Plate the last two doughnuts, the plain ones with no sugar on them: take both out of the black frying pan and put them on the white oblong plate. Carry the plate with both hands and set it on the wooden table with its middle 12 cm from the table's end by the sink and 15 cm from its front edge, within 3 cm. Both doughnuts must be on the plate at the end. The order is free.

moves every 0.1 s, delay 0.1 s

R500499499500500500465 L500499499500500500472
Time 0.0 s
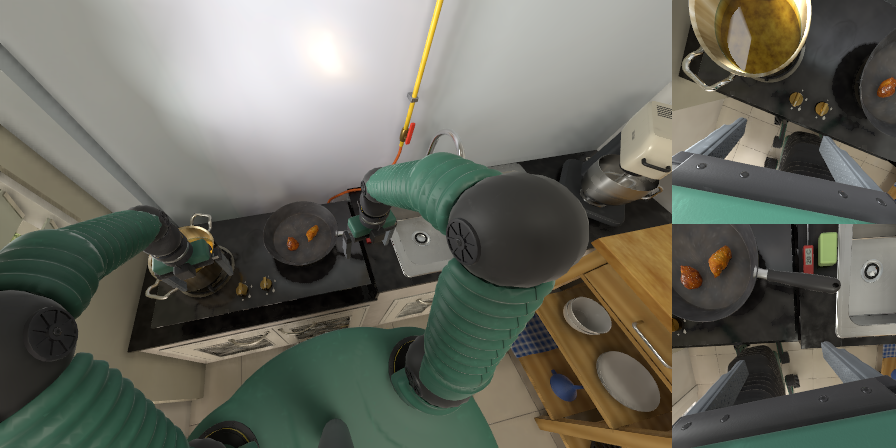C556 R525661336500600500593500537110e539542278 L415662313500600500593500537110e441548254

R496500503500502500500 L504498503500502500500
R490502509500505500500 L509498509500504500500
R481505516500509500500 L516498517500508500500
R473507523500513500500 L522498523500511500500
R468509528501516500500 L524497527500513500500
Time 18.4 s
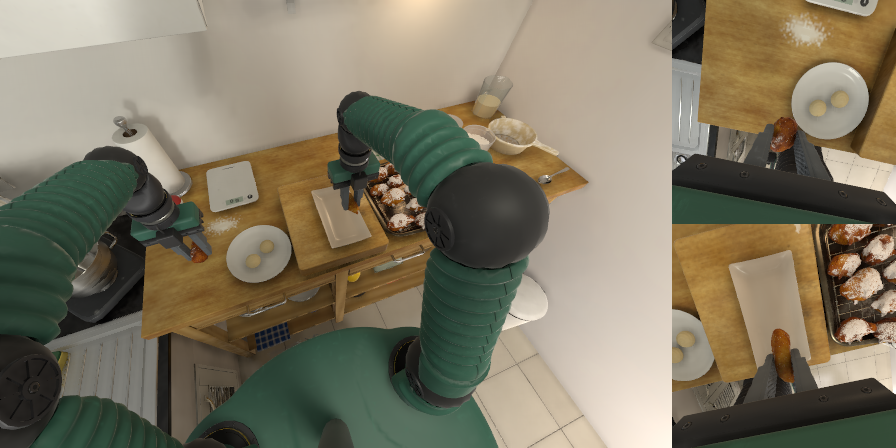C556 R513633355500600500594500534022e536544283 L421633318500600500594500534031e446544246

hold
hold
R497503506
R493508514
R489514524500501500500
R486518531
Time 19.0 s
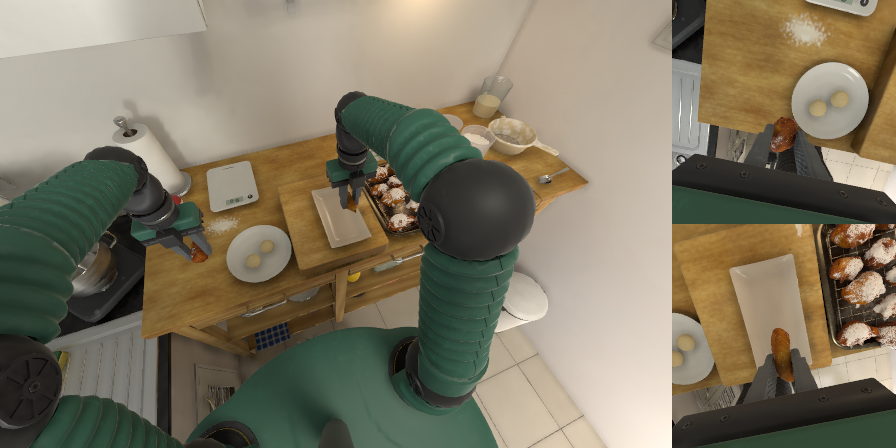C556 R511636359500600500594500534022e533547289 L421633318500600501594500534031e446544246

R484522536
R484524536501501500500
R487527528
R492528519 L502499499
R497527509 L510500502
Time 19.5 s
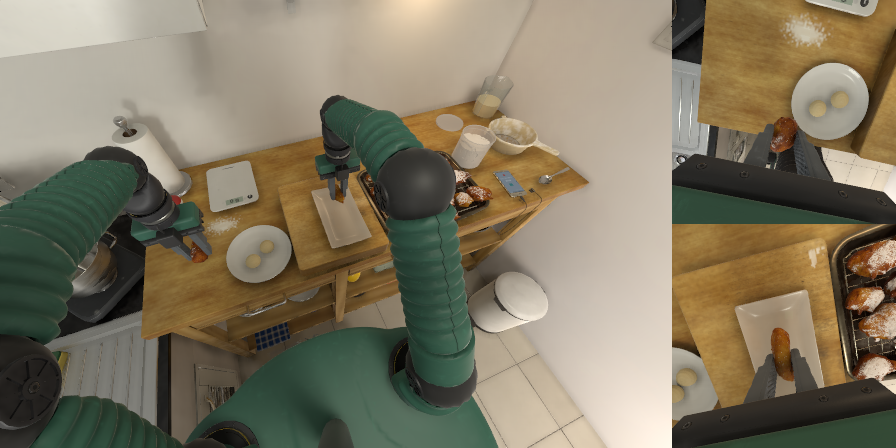C556 R503649375501600499595499532022e526559305 L421633318500600500594500534031e446544246

R499524502 L521501507
R500519499 L533503513
R501513499501500501523 L543505517501500500500
R501507499 L549506520
R501500499 L551506521501501499500
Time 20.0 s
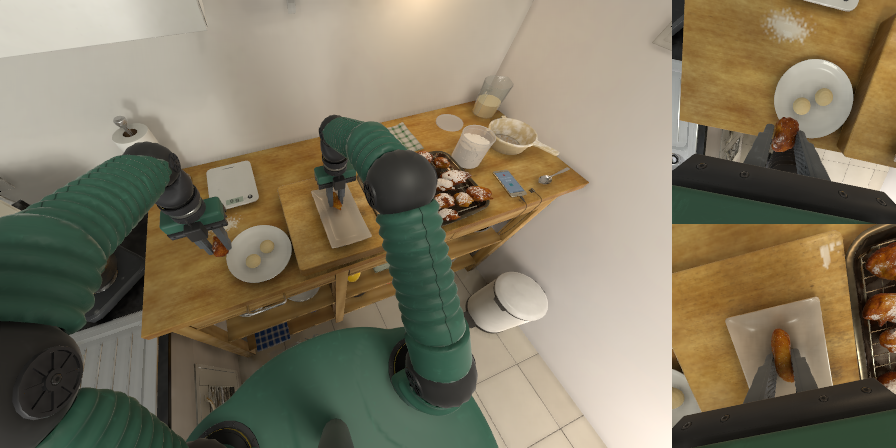C556 R503660377500600500595500532031e525562308 L437635324500600501594500534031e450545250

R500489499500500500500 L553507521501501499500
R500480499 L549506520
R500484499 L531503512e501507513
L511500503e489503505
Le483502501
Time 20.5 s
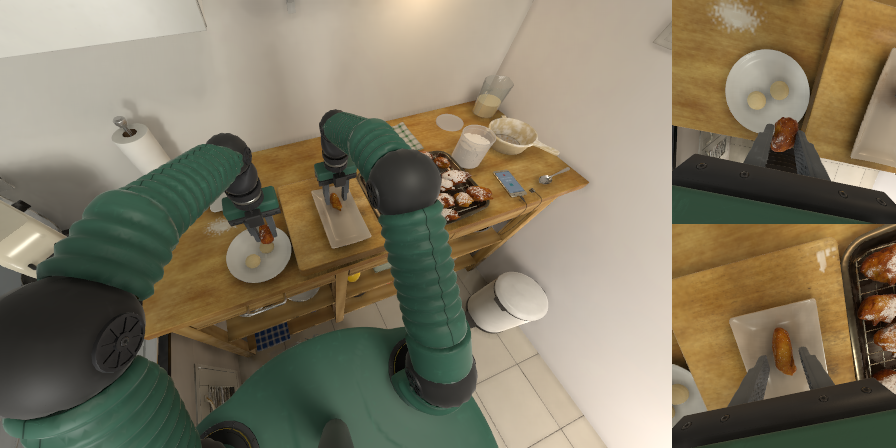C556 R502655377500600500595500532045e525560306 L458639334500600501594499533031e451548257

L498499499501500499500e483502502
Le483503502
Le482504503
Le481505504
Le480506504
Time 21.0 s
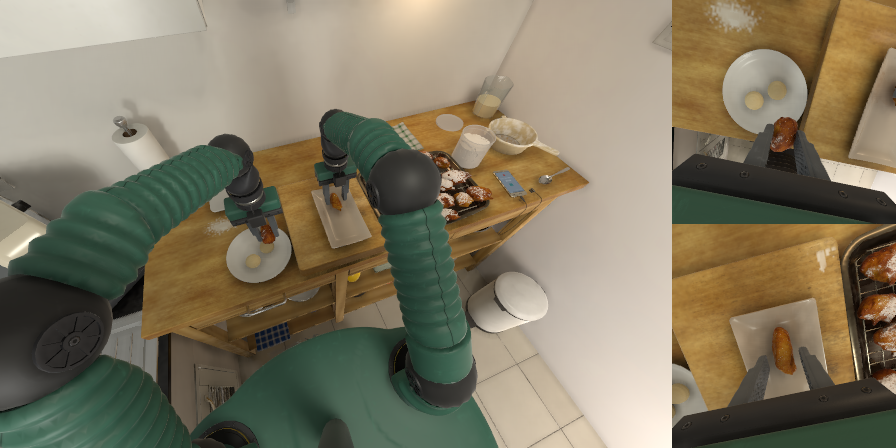C556 R503655377500600500595500532045e526560307 L458639334501600502594498533031e442550258

Le479508505
R503491499499500502497 L511500504e486510511
R509477499498500506500 L531503512e500514522
R518474499497500510497 L548506519501500500500
R526485500495500515500 L555507522
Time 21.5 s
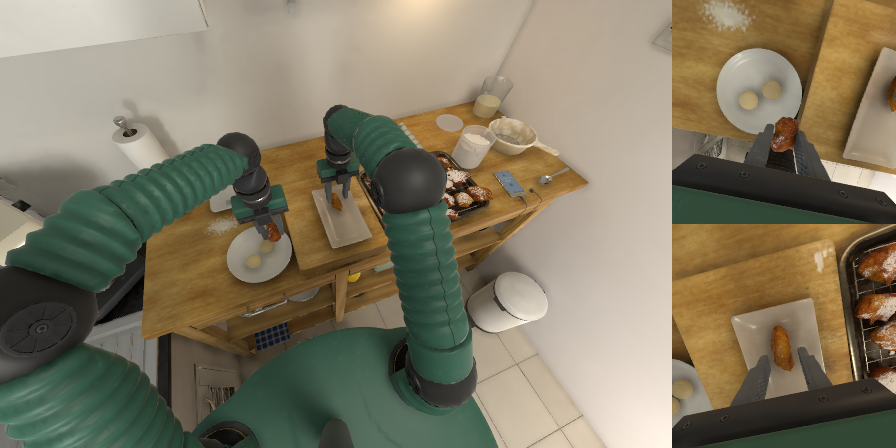C556 R505650377495600498595506532039e532558306 L467640338501600502594498533031e440556266

R530495500494500517497 L555507522501501500500
R530499500494500518500 L554507522501501499500
R529498500494500518497 L552507522
R529497499494500518500 L552507521502500499500
R529497499494500518497 L548510520
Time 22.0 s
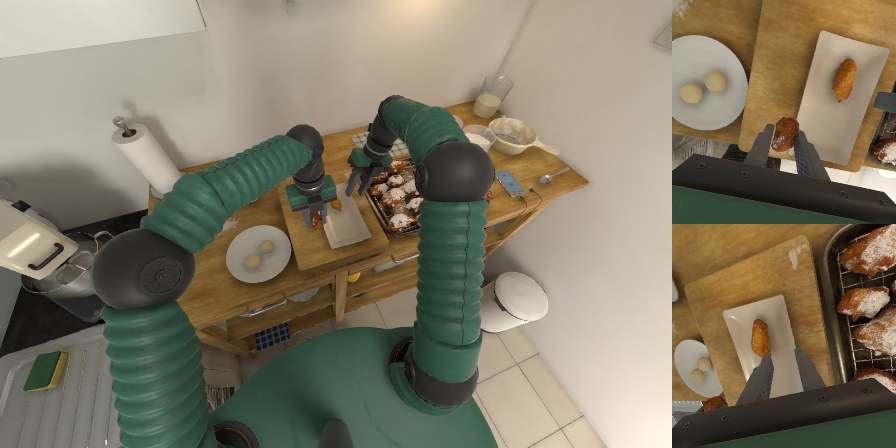C556 R520648378465593488588537530033e547561311 L494644350502600502595498532031e455569282

R529497499494500518500 L541516517
R528497499494500517500 L528522512502501500500
R525497499494500516500 L513526505e508518509
R520497499495500513500 L502525500
R514497498497500510500 L498520498
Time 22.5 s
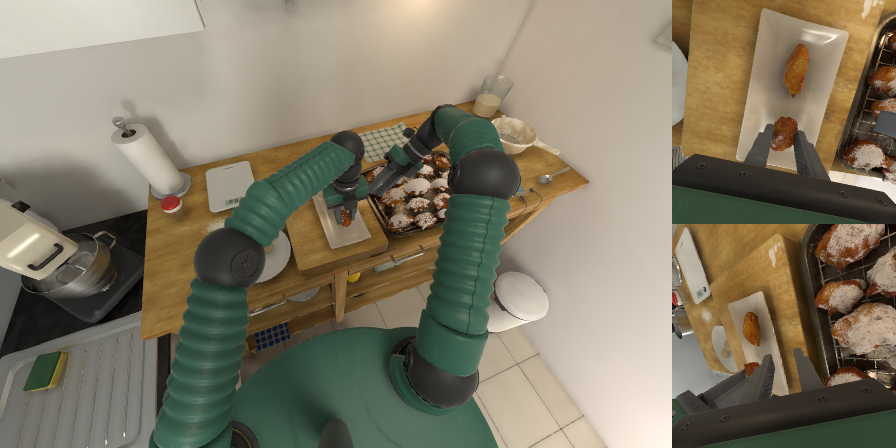C556 R534647378438576479572565524030e562572318 L509656356502600504595497532031e464580288

R508497497499500506500 L498512498501500499524
hold
hold
L499498498500500500500
R499499499
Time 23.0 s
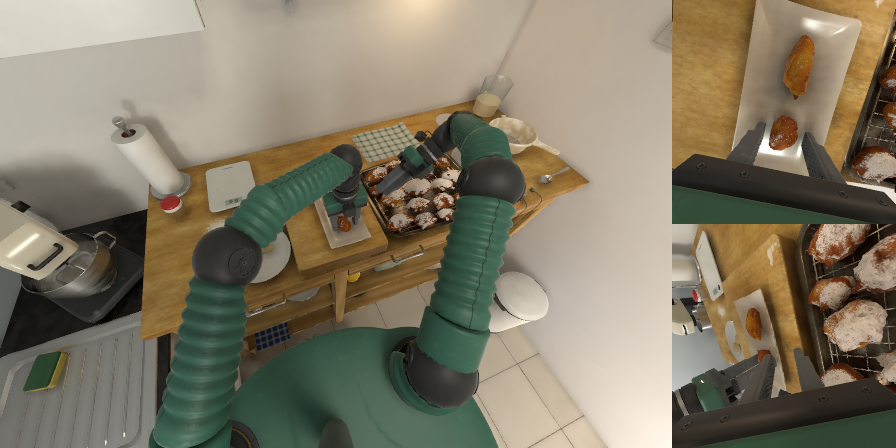C556 R538646378433571478567571523030e565575319 L509660356502600505595496532055e464580289

hold
hold
hold
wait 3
L498498498
hold
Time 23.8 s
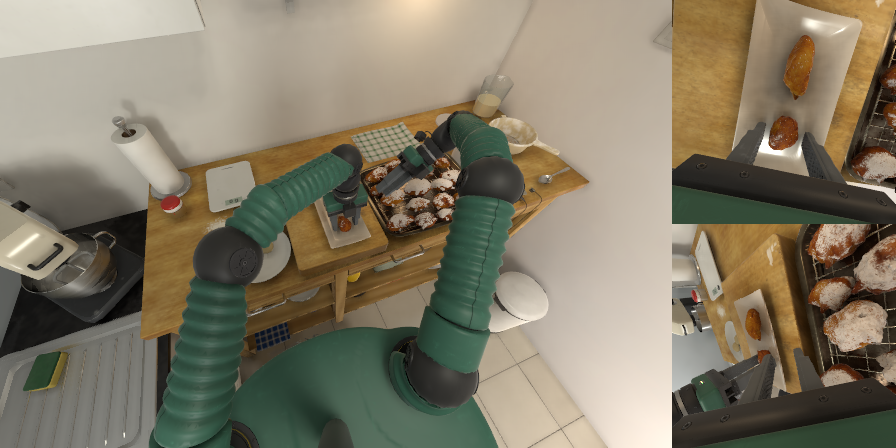C556 R538646378433571478567571523030e565575320 L509660356502600504595497532055e464580289

hold
hold
L500489499
L499479499500500499475
L495471499501500497500
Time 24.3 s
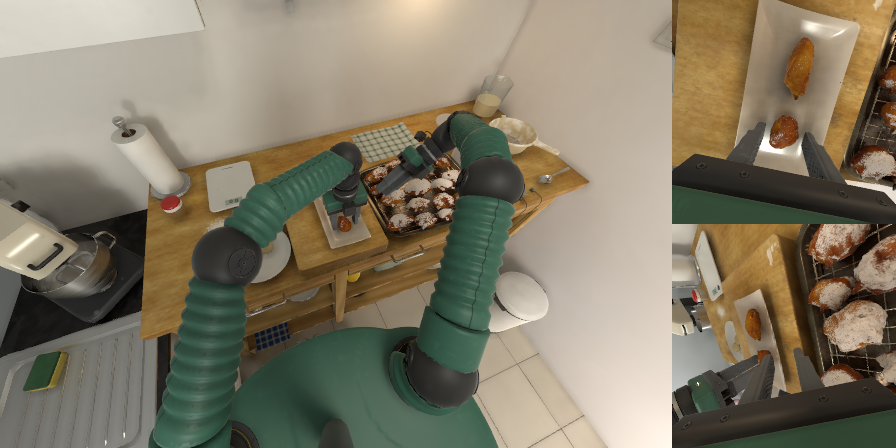C556 R538646378433571478567571523030e565575319 L509656356503600504595496532050e464579288

L489469499502500493500
L483479499503500488500
L478493501504500484500
L476500501505501483500
L476500501505501482500e449496490
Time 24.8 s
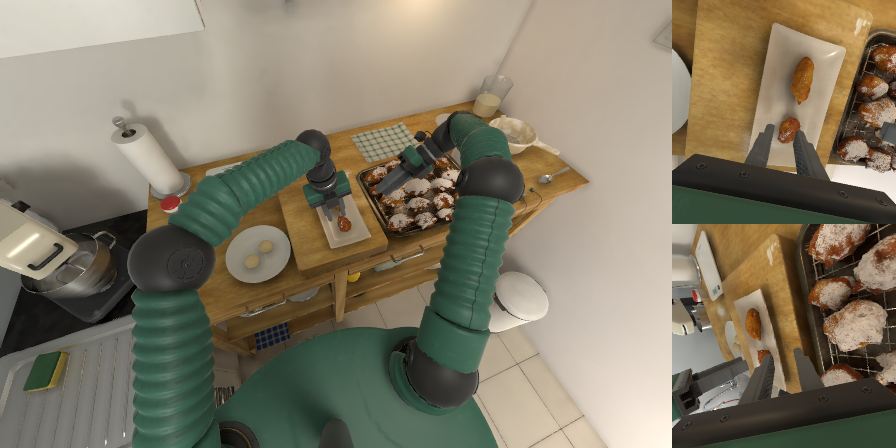C556 R538646378433571478567571523030e565575320 L501649357524597511592474530030e446570282

L476500501505500482500
L476500501505500482500
L476500501505500482500
L476499501505501482500
L477499501504501483500
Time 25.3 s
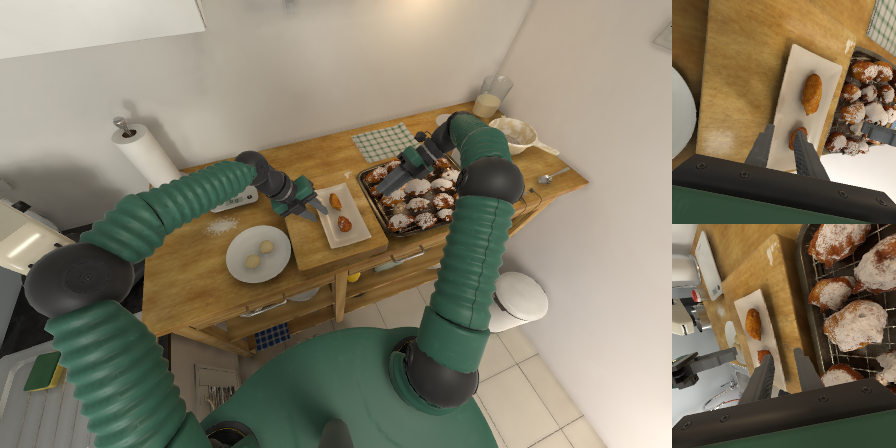C556 R538647378433571478567571523030e566575320 L489650358553583519579444526030e421573276

L480498501504500485500
L485498500503500489500
L490498499502500492500
L495499499
hold
